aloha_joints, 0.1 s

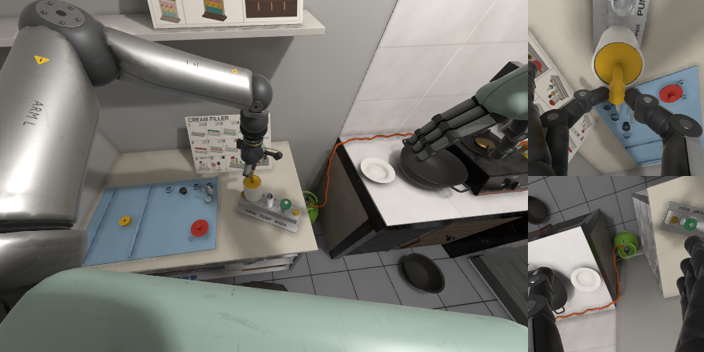R joints 170 46 -146 116 -84 47 46, 410 -344 1360, 0 0 -100, 0 100 0, 126, tips 0 -75 145, 23 74 147, 0 74 147, -23 74 147. L joints 111 16 -119 99 -69 14 156, 528 92 1094, 3 9 -100, -97 26 -1, 12, tips 0 17 144, 23 -82 144, 0 -13 146, -23 -89 140. Torso joints 884. Base. Camera 129 6 1602, 60 6 -80, 10 -99 0
[1.946, 0.276, -2.077, 1.731, -1.206, 0.243, 2.715, 0.10, 0.000, 0.017, 0.144, 0.023, -0.082, 0.144, 0.000, -0.013, 0.146, -0.023, -0.089, 0.140, 2.967, 0.802, -2.547, 2.019, -1.469, 0.812, 0.801, 1.00, 0.000, -0.075, 0.145, 0.023, 0.074, 0.147, 0.000, 0.074, 0.147, -0.023, 0.074, 0.147, 0.884, 0.000, 0.000, 0.000]

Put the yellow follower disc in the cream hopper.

[1.939, 0.287, -2.077, 1.755, -1.195, 0.210, 2.730, 0.00, 0.000, 0.008, 0.140, 0.023, -0.081, 0.144, 0.000, 0.001, 0.140, -0.023, -0.089, 0.140, 2.967, 0.802, -2.547, 2.019, -1.469, 0.812, 0.801, 1.00, 0.000, -0.075, 0.145, 0.023, 0.074, 0.147, 0.000, 0.074, 0.147, -0.023, 0.074, 0.147, 0.884, 0.000, 0.000, 0.000]
